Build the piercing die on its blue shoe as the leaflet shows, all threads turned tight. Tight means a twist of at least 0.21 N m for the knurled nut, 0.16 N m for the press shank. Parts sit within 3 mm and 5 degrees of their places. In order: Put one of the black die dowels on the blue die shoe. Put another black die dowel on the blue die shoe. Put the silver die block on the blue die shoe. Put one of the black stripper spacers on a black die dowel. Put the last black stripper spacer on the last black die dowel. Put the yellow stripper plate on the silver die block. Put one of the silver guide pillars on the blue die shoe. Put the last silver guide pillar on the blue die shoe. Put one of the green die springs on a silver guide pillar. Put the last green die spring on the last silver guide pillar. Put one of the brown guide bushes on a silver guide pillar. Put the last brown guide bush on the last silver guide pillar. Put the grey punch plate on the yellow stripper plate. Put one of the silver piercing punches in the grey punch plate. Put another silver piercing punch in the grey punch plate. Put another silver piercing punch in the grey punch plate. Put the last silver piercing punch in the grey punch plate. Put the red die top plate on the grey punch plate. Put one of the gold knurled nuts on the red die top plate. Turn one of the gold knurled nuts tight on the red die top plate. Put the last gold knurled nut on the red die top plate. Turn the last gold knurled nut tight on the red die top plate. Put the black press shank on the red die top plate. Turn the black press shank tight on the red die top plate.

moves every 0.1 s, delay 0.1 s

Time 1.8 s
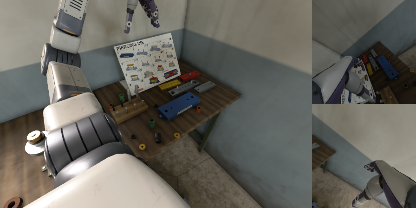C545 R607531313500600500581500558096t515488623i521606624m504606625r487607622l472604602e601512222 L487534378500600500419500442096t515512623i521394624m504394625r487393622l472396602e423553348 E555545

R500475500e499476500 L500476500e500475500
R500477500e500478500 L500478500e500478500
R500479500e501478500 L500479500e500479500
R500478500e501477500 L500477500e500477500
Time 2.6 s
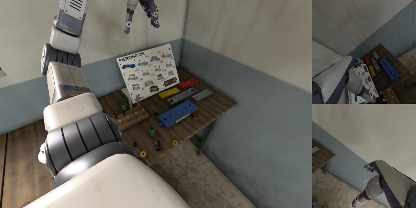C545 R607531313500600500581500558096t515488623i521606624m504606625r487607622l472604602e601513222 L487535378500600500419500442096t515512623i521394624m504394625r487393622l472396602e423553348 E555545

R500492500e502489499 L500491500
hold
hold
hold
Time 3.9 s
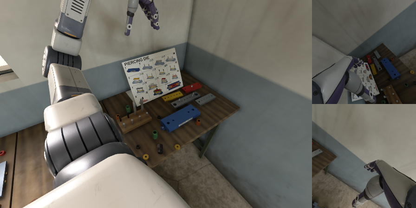C545 R607533313500600500581500558096t515488623i521606624m504606625r487607622l472604602e602513222 L487536378500600500419500442096t515512623i521394624m504394625r487393622l472396602e423554348 E555545

B508499548
B509498554
B510499560
B512498566
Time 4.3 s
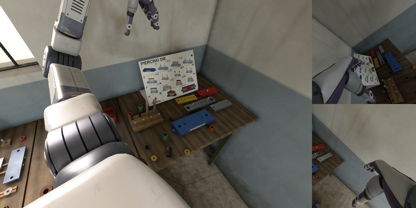C545 R607533313500600500581500558096t515488623i521606624m504606625r487607622l472604602e602513221 L487536378500600500419500442096t515512623i521394624m504394625r487393622l472396602e423555348 E555545

B513497571
B514496576
B515495579
B515494582
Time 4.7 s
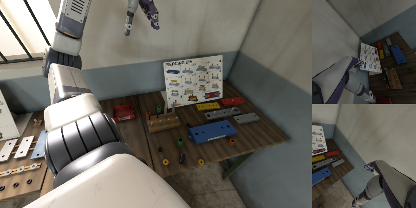C545 R607533313500600500581500558096t515488623i521606624m504606625r487607622l472604602e602513221 L487536378500600500419500442096t515512623i521394624m504394625r487393622l472396602e423555348 E555545

B516493585
B515491587
B515490587
B514490588
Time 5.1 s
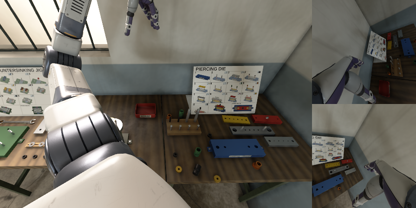C545 R607533313500600500581500558096t515488623i521606624m504606625r487607622l472604602e602513221 L487536378500600500419500442096t515512623i521394624m504394625r487393622l472396602e423555348 E555545

B514489588
B513488586
B512487584
B510488581
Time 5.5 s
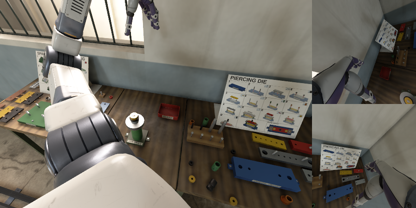C545 R607533313500600500581500558096t515488623i521606624m504606625r487607622l472604602e602513221 L487536378500600500419500442096t515512623i521394624m504394625r487393622l472396602e423555348 E555545

B508488578
B507488574
B507489569
B505490564
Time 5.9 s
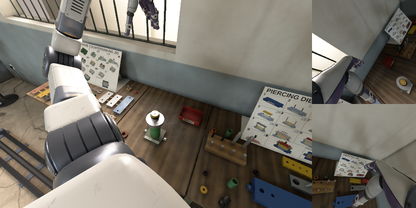C545 R607533313500600500581500558096t515488623i521606624m504606625r487607622l472604602e602513222 L487536378500600500419500442096t515512623i521394624m504394625r487393622l472396602e423555348 E555545

B503491558
B503492552
B503493545
B502494537
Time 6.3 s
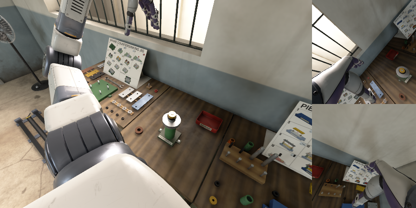C545 R607533313500600500581500558096t515488623i521606624m504606625r487607622l472604602e602513222 L487536378500600500419500442096t515512623i521394624m504394625r487393622l472396602e423555348 E555545

B501495529
B501496522
B501497515
hold
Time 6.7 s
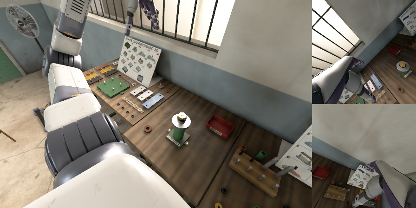C545 R607533313500600500581500558096t515488623i521606624m504606625r487607622l472604602e602513222 L487536378500600500419500442096t515512623i521394624m504394625r487393622l472396602e423555348 E555545

hold
hold
E495501
E477503
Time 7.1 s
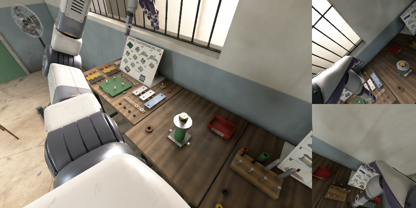C545 R607533313500600500581500558096t515488623i521606624m504606625r487607622l472604602e602513222 L487536378500600500419500442096t515512623i521394624m504394625r487393622l472396602e423554348 E555545

E448506
E415509
E385512
E361515
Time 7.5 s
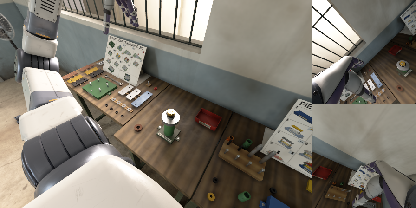C546 R591533330500600500571500571096t515488623i521606624m504606625r487607622l472604602e602513239 L462536374500600500429500429096t515512623i521394624m504394625r487393622l472396602e405554334 E545546

E345517
E339518
E345517
E362515
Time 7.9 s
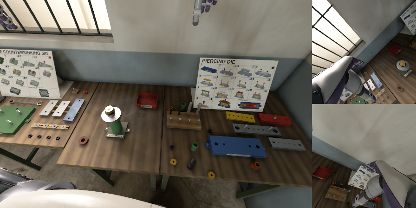C550 R517531365500600500517500598096t515488623i521606624m504606625r487607622l472604602e578512296 L386534328500600500483500402096t515512623i521394624m504394625r487393622l472396602e361553262 E510550

E386512
E419509
E453505
hold
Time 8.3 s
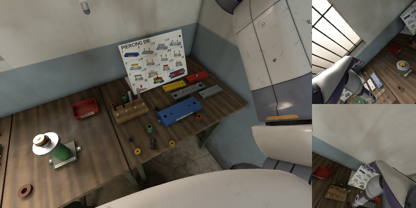C553 R447530357500600500466500594096t515488623i521606624m504606625r487607622l472604602e534510327 L352533258500600500534500406096t515512623i521394624m504394625r487393622l472396602e364551189 E480553

hold
hold
hold
hold
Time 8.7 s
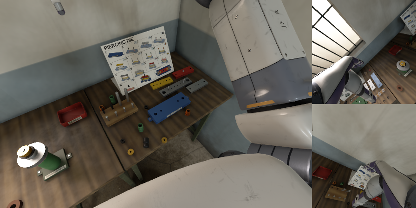C553 R437530353500600500459500591096t515488623i521606624m504606625r487607622l472604602e526510330 L350533247500600500541500409096t515512623i521394624m504394625r487393622l472396602e367551179 E476553

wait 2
Rr500497501
Ri501500500m501500500r500476499l501488505
Ri502500500m502500500r501442481l504457504
Ri502500500r502441455l507438480
Rr502465451l505452456
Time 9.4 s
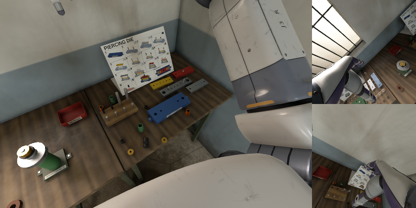C553 R437530353500600500459500591096t515488623i523605624m505606625r488560612l474572609e526510330 L350533247500600500541500409096t515512623i521394624m504394625r487393622l472396602e367551179 E476553

Rr501491469l502480458
Rr501499490l500499477
Rr501500498
Rr500500498l500501497
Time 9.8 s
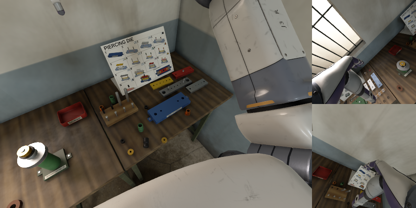C553 R437530353500600500459500591096t515488623i523606624m506606625r490539570l478538561e526510330 L350533247500600500541500409096t515512623i521394624m504394625r487393622l472396602e367551179 E476553

R499501500499500501500r500501496l501500499
R498502500498501503500
R497503500496501506500r500500498
R495504500495502510500e509505505
R493505500492502513500e513506506
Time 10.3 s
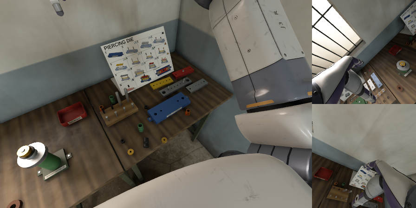C553 R436530352496600498459501591096t515488623i523606624m506606625r490540566l479539560e527511331 L350533247500600500541500409096t515512623i521394624m504394625r487393622l472396602e367551179 E476553

R492505499490504517500e515508508
R491505498486505520500e518511510
R491504497483506523500e521513511
R492502497480506525500e524515511
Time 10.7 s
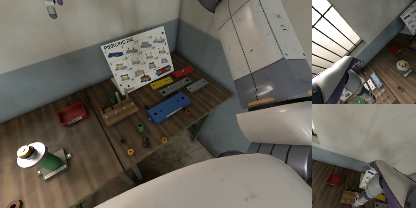C553 R433532351475596486463504593096t515488623i523606624m506606625r490540566l479539560e532514334 L350533247500600500541500409096t515512623i521394624m504394625r487393622l472396602e367551179 E476553

R493499496477508527500e527518511
R495495495473509529500e529520511
R498491494469510530500e532521510
R501487493465510531500e533524509
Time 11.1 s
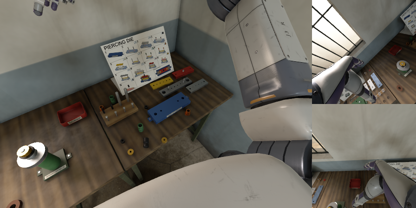C553 R428531349443574464468521593096t515488623i523606624m506606625r490540566l479539560e542520338 L350533247500600500541500409096t515512623i521394624m504394625r487393622l472396602e367551179 E476553

R499481487461508532500e529524507
R492473476458502532500e518525506
R483464463456495533500e503525506
R479455457453491533500e491526506
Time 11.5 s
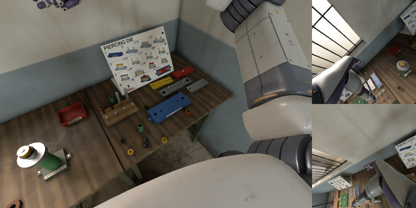C553 R426522343418521447462550578096t515488623i523606624m506606625r490540566l479539560e552529340 L350533247500600500541500409096t515512623i521394624m504394625r487393622l472396602e367551179 E476553

R482450463450490533500e484529506
R489447477446491532500e482531505
R497451496443494530500e481533504
R504459514441496527500e483533502
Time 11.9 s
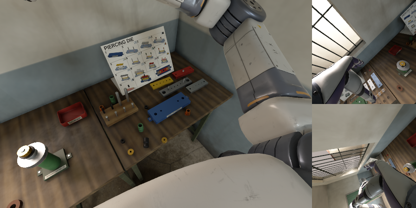C553 R420501329431450448430564532096t515488623i523606624m506606625r490540566l479539560e548539343 L350533247500600500541500409096t515512623i521394624m504394625r487393622l472396602e368551179 E476553

R506471529438498524500
R504484536437498520500
R495494530439497516500e470530497
R484501515443494511500e462523494
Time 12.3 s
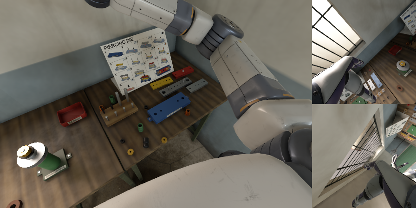C553 R423487341455411507412543483096t515488623i523606624m506606625r490540566l479539560e541551343 L350533247500600500541500409096t515512623i521394624m504394625r487393622l472396602e367551179 E476553

R476513505445492506500e457521491
R474537508445493499500e463527489
R479580521440497492500e477538489
R490618531437501485500e495547490
